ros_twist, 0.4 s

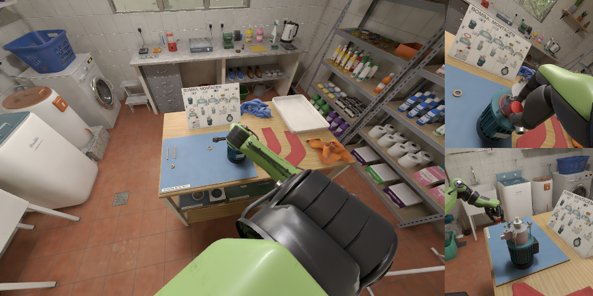R 466 -397 283, 13 -12 -98, 70 -69 18, 10, tips 15 29 125, 16 64 126, 6 45 63, -10 43 55. Base. Head -38 52. Camera 109 -47 849, 49 -38 -79, -62 -79 0

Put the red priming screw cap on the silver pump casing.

twist: {linear: {x: -0.013, y: -0.048, z: 0.002}, angular: {x: 0.21, y: 0.14, z: -0.63}}
gripper: {position: 0.000}
thumb: {thumb_x: 0.002, thumb_y: 0.000, thumb_z: -0.002}
index: {index_x: 0.000, index_y: 0.000, index_z: 0.000}
middle: {middle_x: 0.000, middle_y: 0.000, middle_z: 0.000}
ring: {ring_x: 0.000, ring_y: 0.000, ring_z: 0.000}
cmd_vel: {linear: {x: 0.000, y: 0.000}, angular: {z: 0.000}}
head: {pan: 0.00, tilt: 0.00}
